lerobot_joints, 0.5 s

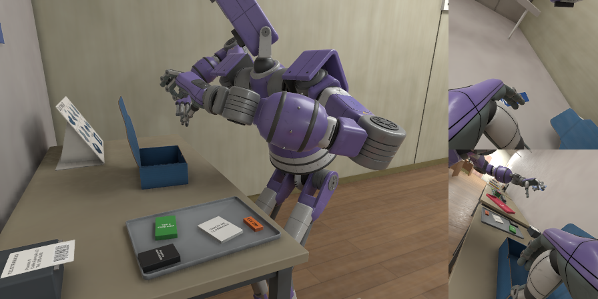R joints 83 142 -91 125 -7 57 65, 197 -382 972, 22 26 -94, 60 72 35, 34, tips 15 22 124, 23 71 125, 6 71 125, -10 40 66. L joints 83 62 -47 118 -26 28 118, 466 52 1133, 16 -85 -50, -21 46 -86, 90, tips 15 6 124, 24 -99 125, 6 -99 125, -10 -40 66. Torso joints 385. Base. Camera 832 754 1230, -57 -77 -29, -80 60 -1
{"right_j1.pos": 82.8, "right_j2.pos": 142.2, "right_j3.pos": -91.1, "right_j4.pos": 125.4, "right_j5.pos": -7.4, "right_j6.pos": 57.2, "right_j7.pos": 65.4, "right_grip.pos": 35, "right_thumb_x.pos": 15.2, "right_thumb_y.pos": 22.3, "right_thumb_z.pos": 124.4, "right_index_x.pos": 23.3, "right_index_y.pos": 70.8, "right_index_z.pos": 125.1, "right_middle_x.pos": 6.3, "right_middle_y.pos": 71.1, "right_middle_z.pos": 125.1, "right_ring_x.pos": -10.0, "right_ring_y.pos": 40.3, "right_ring_z.pos": 65.8, "left_j1.pos": 82.8, "left_j2.pos": 61.9, "left_j3.pos": -46.6, "left_j4.pos": 117.9, "left_j5.pos": -26.3, "left_j6.pos": 27.6, "left_j7.pos": 117.6, "left_grip.pos": 93, "left_thumb_x.pos": 15.0, "left_thumb_y.pos": 5.6, "left_thumb_z.pos": 124.3, "left_index_x.pos": 23.7, "left_index_y.pos": -99.0, "left_index_z.pos": 125.1, "left_middle_x.pos": 6.1, "left_middle_y.pos": -99.2, "left_middle_z.pos": 125.2, "left_ring_x.pos": -10.4, "left_ring_y.pos": -40.0, "left_ring_z.pos": 65.7, "t1.pos": 385.0, "forward.pos": 0.0, "left.pos": 0.0, "turn_left.pos": 0.0}

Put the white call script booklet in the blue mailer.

{"right_j1.pos": 82.8, "right_j2.pos": 142.2, "right_j3.pos": -91.1, "right_j4.pos": 125.4, "right_j5.pos": -7.4, "right_j6.pos": 57.2, "right_j7.pos": 65.4, "right_grip.pos": 35, "right_thumb_x.pos": 15.3, "right_thumb_y.pos": 22.0, "right_thumb_z.pos": 124.4, "right_index_x.pos": 23.3, "right_index_y.pos": 70.6, "right_index_z.pos": 125.1, "right_middle_x.pos": 6.3, "right_middle_y.pos": 70.3, "right_middle_z.pos": 125.0, "right_ring_x.pos": -10.2, "right_ring_y.pos": 40.1, "right_ring_z.pos": 65.5, "left_j1.pos": 87.1, "left_j2.pos": 64.8, "left_j3.pos": -58.1, "left_j4.pos": 123.0, "left_j5.pos": -4.2, "left_j6.pos": -13.6, "left_j7.pos": 106.1, "left_grip.pos": 93, "left_thumb_x.pos": 15.1, "left_thumb_y.pos": 4.8, "left_thumb_z.pos": 124.3, "left_index_x.pos": 23.6, "left_index_y.pos": -99.0, "left_index_z.pos": 125.1, "left_middle_x.pos": 6.0, "left_middle_y.pos": -99.7, "left_middle_z.pos": 125.1, "left_ring_x.pos": -10.4, "left_ring_y.pos": -40.0, "left_ring_z.pos": 65.8, "t1.pos": 385.0, "forward.pos": -0.3, "left.pos": -0.1, "turn_left.pos": 0.0}
